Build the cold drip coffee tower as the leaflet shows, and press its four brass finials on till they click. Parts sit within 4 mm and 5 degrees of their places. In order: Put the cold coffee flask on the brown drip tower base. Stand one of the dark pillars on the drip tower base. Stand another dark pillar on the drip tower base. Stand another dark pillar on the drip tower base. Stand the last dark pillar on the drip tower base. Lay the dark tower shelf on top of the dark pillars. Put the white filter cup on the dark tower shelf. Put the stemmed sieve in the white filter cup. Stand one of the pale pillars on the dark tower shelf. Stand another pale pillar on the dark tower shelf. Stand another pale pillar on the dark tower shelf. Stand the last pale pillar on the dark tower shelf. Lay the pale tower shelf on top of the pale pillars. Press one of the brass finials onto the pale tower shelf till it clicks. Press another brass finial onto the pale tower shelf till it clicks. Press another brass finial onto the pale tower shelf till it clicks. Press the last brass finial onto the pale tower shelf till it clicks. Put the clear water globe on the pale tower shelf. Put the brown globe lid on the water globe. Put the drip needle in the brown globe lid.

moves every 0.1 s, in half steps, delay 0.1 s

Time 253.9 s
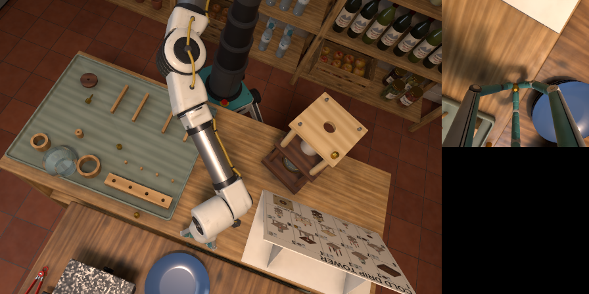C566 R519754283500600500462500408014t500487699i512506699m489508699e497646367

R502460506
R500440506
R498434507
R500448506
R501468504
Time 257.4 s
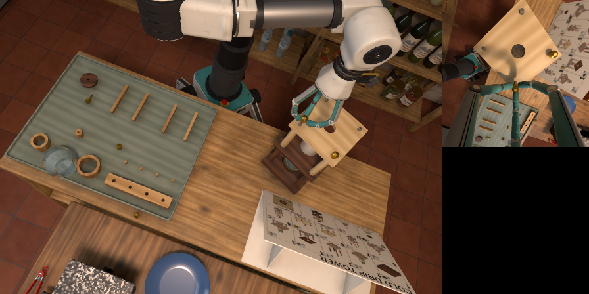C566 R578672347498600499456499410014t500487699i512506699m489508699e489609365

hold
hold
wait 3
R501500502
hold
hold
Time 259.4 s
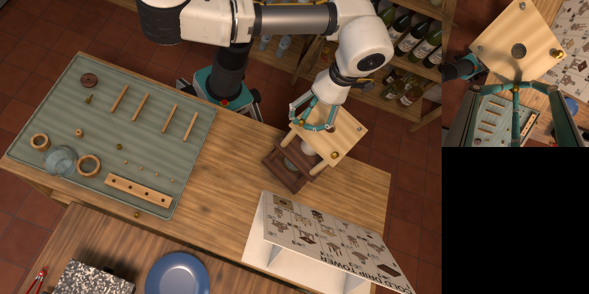C566 R578677347499600499456499410014t500487699i512506699m489508699e489611365

R499508502
R501506502
R501500502
R501496504
hold
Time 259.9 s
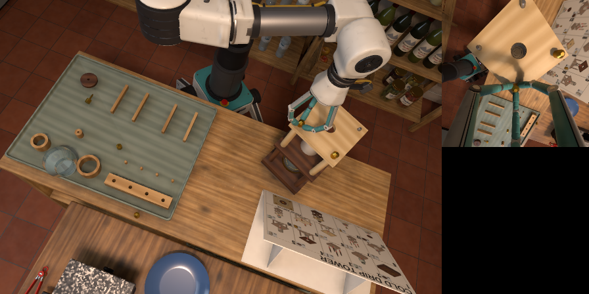C566 R578678347499600499456499410014t500487699i512506699m489508699e489612365

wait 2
Rt500500501i499500500m500499500
R501496504t500500499i499500500m501500500
Rt500499500i501500500m499501500
Rt500499500i501501500m499501500
Rt500498500i502501500m498501500
Rt500497500i502501500m497501500
Rt500493500i505503500m495502500
Rm495502500
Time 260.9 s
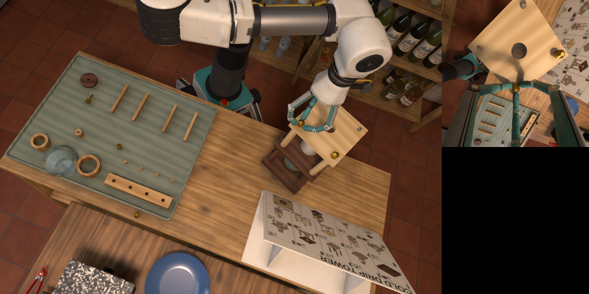C566 R578678348499600499456499410020t500484699i515508699m486509699e489611365

hold
R501494502t500500501i500501500m499500500
R501476502t500501500i499500500
R499456502
R489438497500502500500e489474505
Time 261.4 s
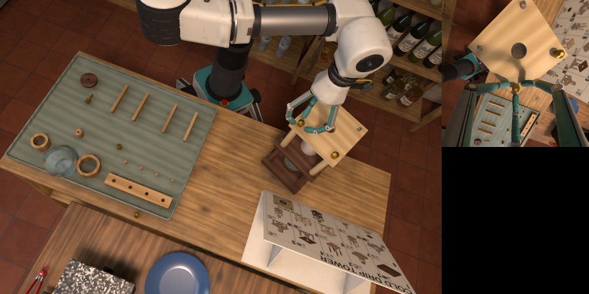C566 R577676347498600499456499410029t500479699i518511699m482511699e489610365

R472438489500506500500e476474509
R443470475500514500500e450492514
R417514463500522500500e429512520
R399552454500528500500
R392570450500530500500
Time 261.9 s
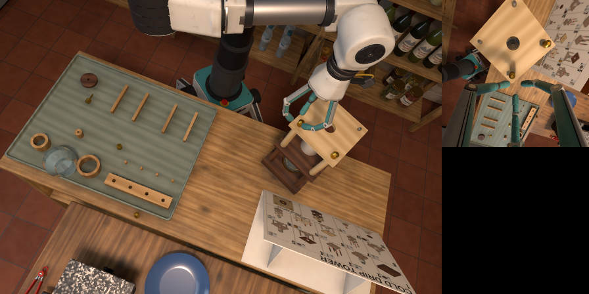C566 R568670343499600499449499414029t500480699i518511699m482511699e480609368

R390576450500530500500
R390578450500528500500
R391578452500528500500
R390578450498528501500
R392578450498528501500
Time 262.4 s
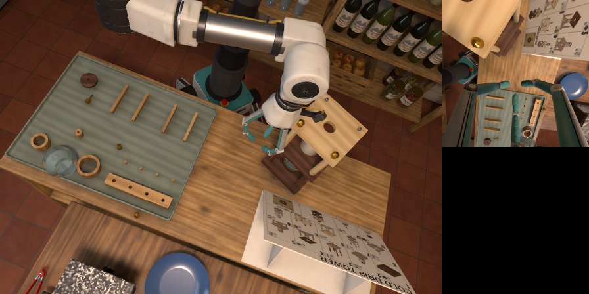C566 R547686333499600500433500426029t500480699i518511699m482511699e464617375

R392578450498528501500e441518535
R390578450498528501500
R390576450498528499500
R390576450498528499500
R390578450500530500500
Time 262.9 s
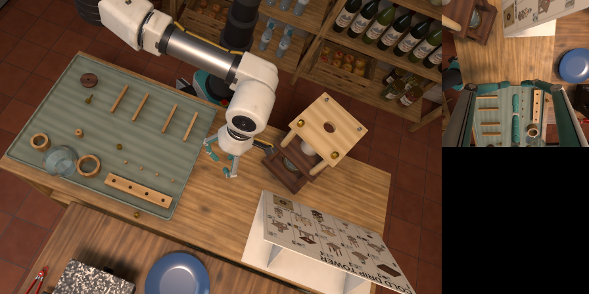C566 R525702322499600500420500440029t500480699i518511699m482511699e454621382

R392578450500530500500
R392578450498528501500
R390578450498528501500
R391576452498528501500
R391576452498528501500
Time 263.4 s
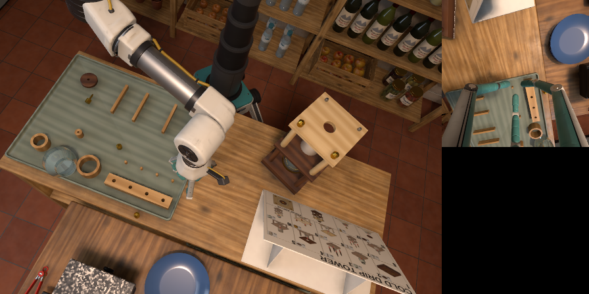C566 R505717313500600501411500455029t500480699i518511699m482511699e450624384

R392576450498528501500e510516493
R390578450498528501500
R392576450498528501500
R395574453498528501500
R402570457498526501500
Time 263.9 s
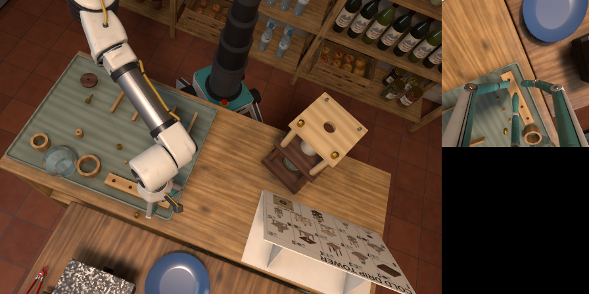C566 R481734301500600501403500475029t500480699i518511699m482511699e453628383

R424566468498520501500
R450558479498514501500
R474540491
hold
hold
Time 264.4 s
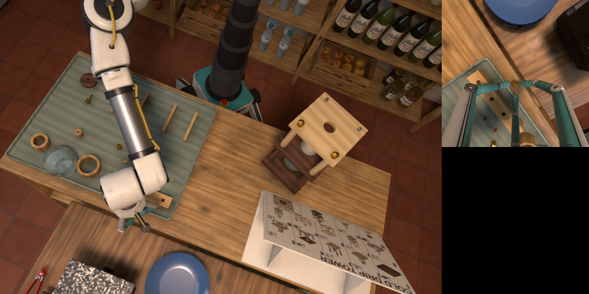C566 R469746296501600501401501487029t500480699i518511699m482511699e459634380

hold
R502496506498500501500
hold
hold
hold
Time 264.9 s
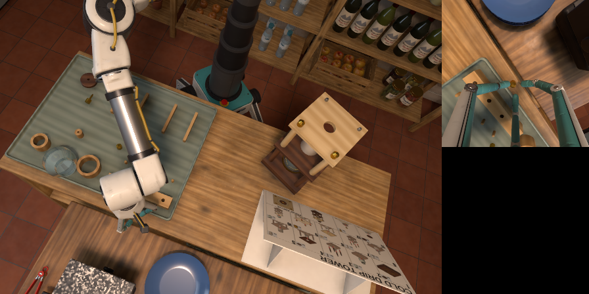C566 R468747295500600500401500487029t500480699i518511699m482511699e458634380

R503510503
R503524503
R503536503
R501538504
R501526504
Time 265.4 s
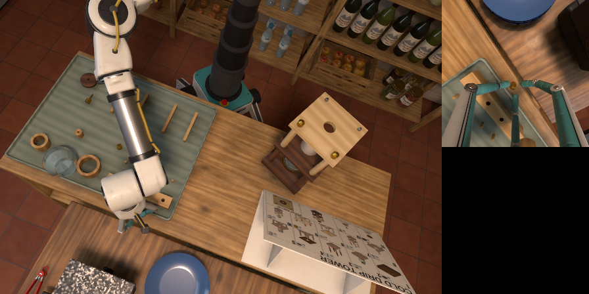C566 R469751295500600500401500487029t500480699i518511699m482511699e461637379

hold
hold
hold
hold
Rt500507500i494496500m507496500
hold
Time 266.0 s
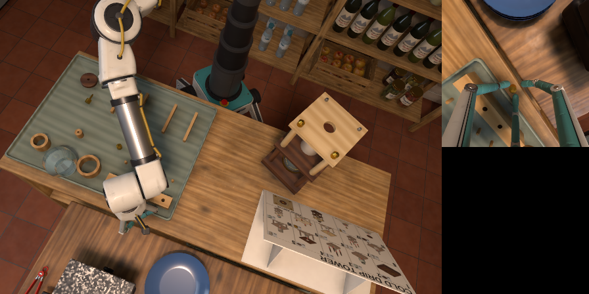C566 R469754295500600500401500487029t500480699i518511699m482511699e462638378

Ri495497500
Rt500504500m504497500
Rt500506500m506494500
Rt500507500m507492499
Rt500508498m508491497
Rt500509497m509489495
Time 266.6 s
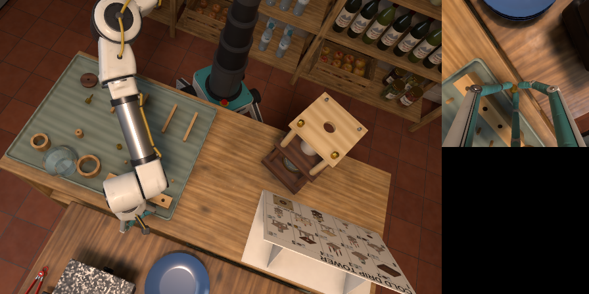C566 R469754295500600500401500487016t500486701i512507699m487508701e462638378

Rt500510496m509488495
hold
hold
hold
R501480504e505492496
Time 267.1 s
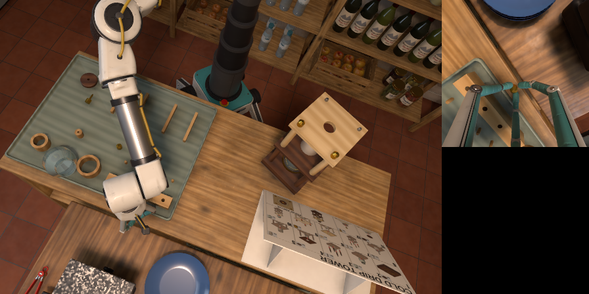C566 R469754295500600500401500487015t500487700i512507699m488508701e462638378

R501462504
R501442504
R502436506
R502450506
R501468504
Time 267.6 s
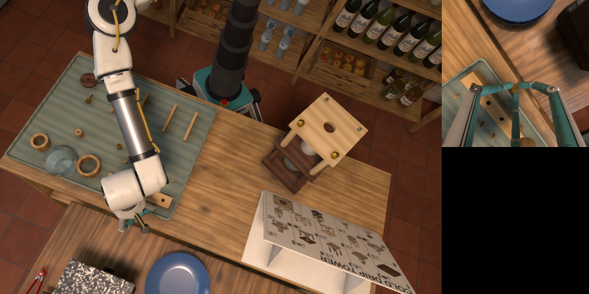C566 R468747295500600500401500487015t500487700i512507699m487508701e458633380

hold
hold
hold
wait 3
R502494506
hold
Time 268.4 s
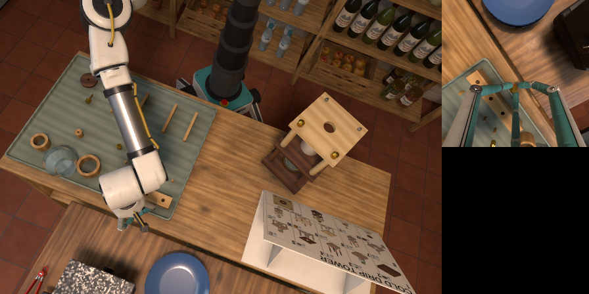C566 R468744295500600500401500487015t500487700i512507699m487508701e457632380

hold
hold
R501474504
R501448504
R501410504
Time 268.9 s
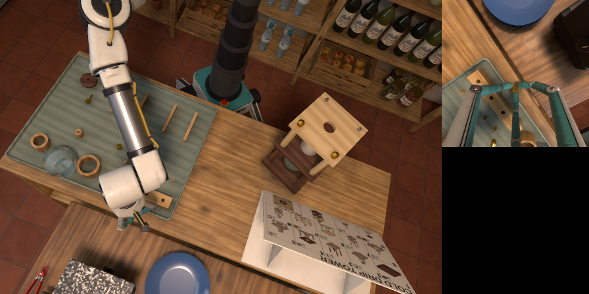C566 R469742295500600500401500487015t500487700i512507699m487508701e456631381

R504384505
R515366508
R531362514
R561370524500494500500e482464509
R587386534502488501500
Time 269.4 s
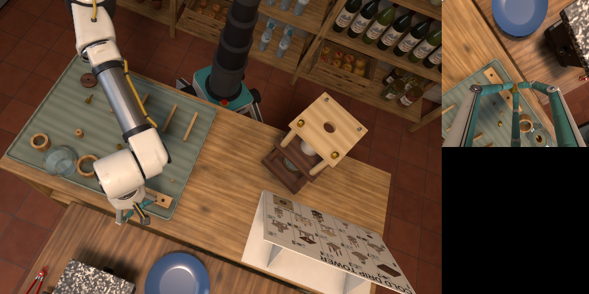C566 R473718297500600499401500487015t500487700i512507699m487509701e449624385

R612408541502484501500
R625428545502482501500
R635440549500482500500
R637444550500482500500
R637446550500484500500
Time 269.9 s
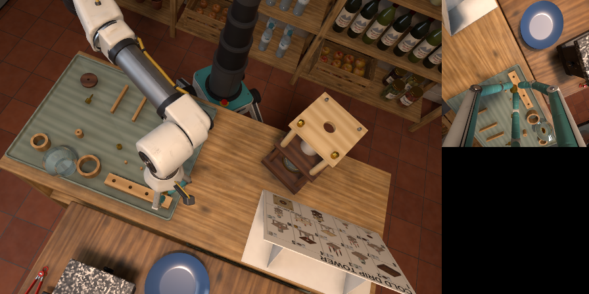C566 R494704304500600500403499476015t500487700i512507699m487508701e449621385

R637446550502484501500e537486471
R639448550502484499500
R637446550502484499500
R637448550500484500500
R637446550500482500500
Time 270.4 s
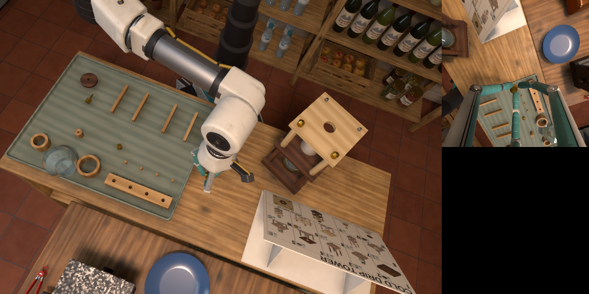C566 R521694313499600500406499466015t500487700i512507699m487508701e456618380

R637448550501482502500
R637448550501482502500e574480462
R637446550500484500500e582472460
R637446550500484500500
R638446552502484499500
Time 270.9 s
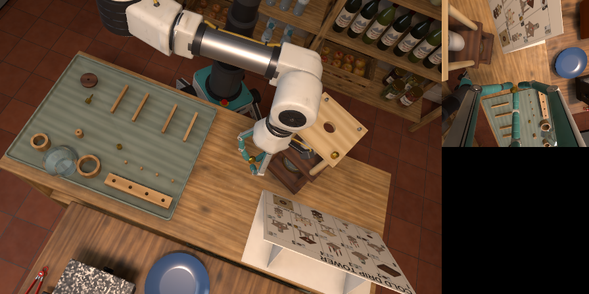C566 R551683322498600500411498454015t500487700i512507699m487508701e473614370

R637448550502484499500
R639448550502482499500
R637448550500482500500
R637448550500482500500e611468481
R637448550500484500500e615468486
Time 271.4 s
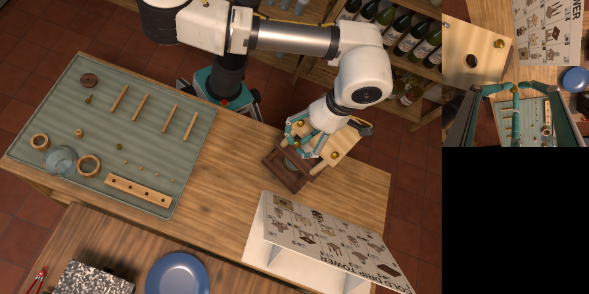C566 R578673332498600500418499443015t500487700i512507699m487508701e494609364

R637448550500484500500
R638446552500484500500
R638448552498484501500
R635456551498484501500
R626488547498484501500e612492514
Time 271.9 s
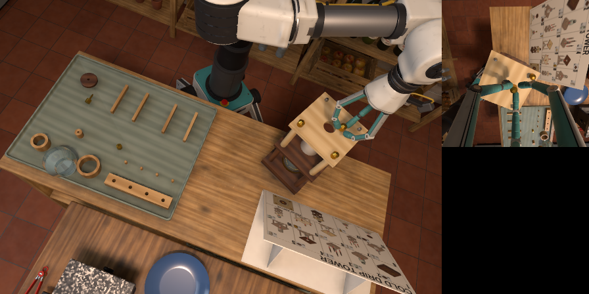C566 R603664340497600500424498436015t500487700i512507699m487508701e514604363

R608524542499486498500e597508512
R575554529499490498500e562520507
R542562517e532530501
R517546508
R504526505
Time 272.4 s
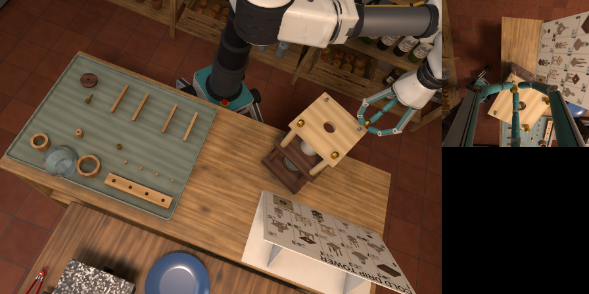C566 R620671346497600500429498430015t500487700i512507699m487509701e532606365

hold
hold
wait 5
R499500504
R499500504501500502500
hold
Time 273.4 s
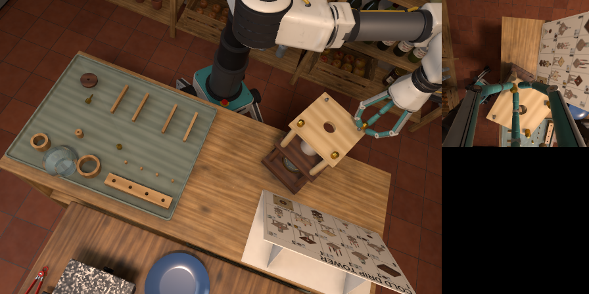C566 R620673346498600499429498430015t500487700i512507699m487509701e532607365

R501498502
hold
hold
R503500503
R505504503
R505510503
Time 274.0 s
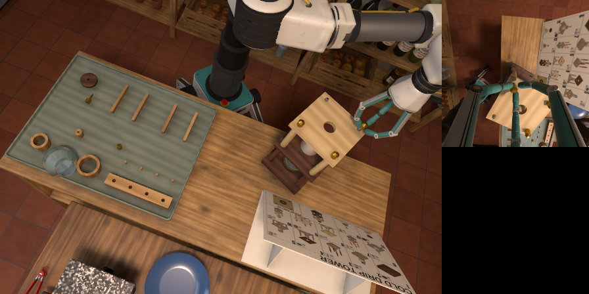C566 R620673345497600500429498430015t500487700i512507699m487509701e533607365

R503512503
R501512504
R499512504
R499512502
R499512502
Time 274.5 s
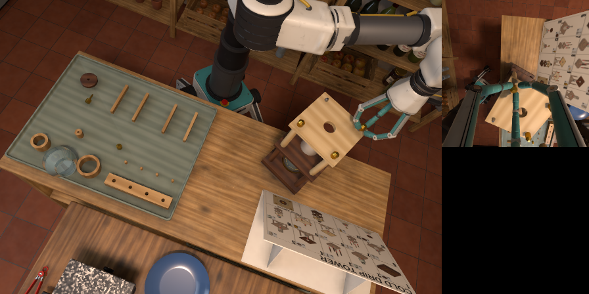C566 R621676345497600500429498430015t500487700i512507699m487509701e533608365

R501510504
R501510504
hold
hold
R501500502
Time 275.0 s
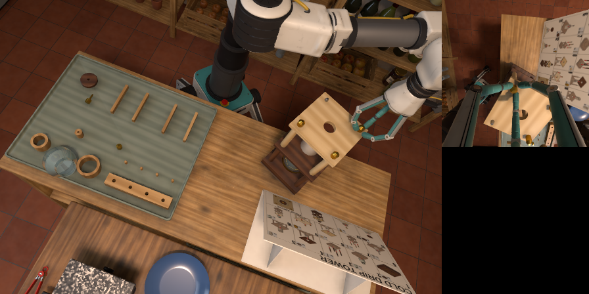C566 R621678345497600500429498430015t500487700i512507699m487509701e533609364

R501498504
R501496504
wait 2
Rt500499500m501499499
R501496504t500501500m501500500
Rt500499500i501501500m499500500
Rt500499500i502501500m499500500
Rt500498500i503502500m498500500
Rt500497500i503502500m498501500
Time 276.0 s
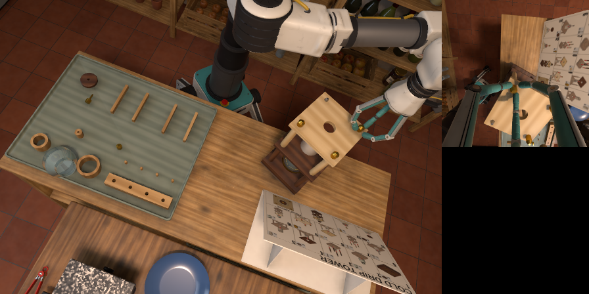C566 R621677346497600500429498430020t500485700i513508699m485510701e533609365

Rt500493500i507504500m494503499
Ri505503500m495502499
Rm497500499
R501496502
R501486502
R501476504m501500500
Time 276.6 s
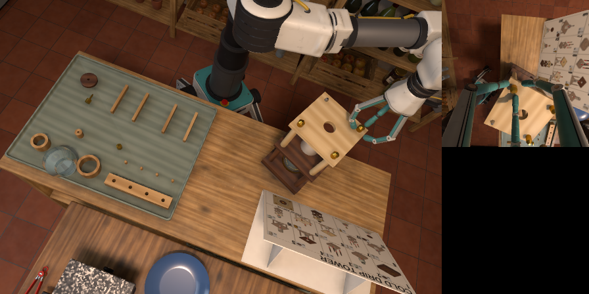C566 R621677345497600500429498430033t500478700i519511699m480512700e533609365

R501468504
R501466504
R501474504
hold
hold
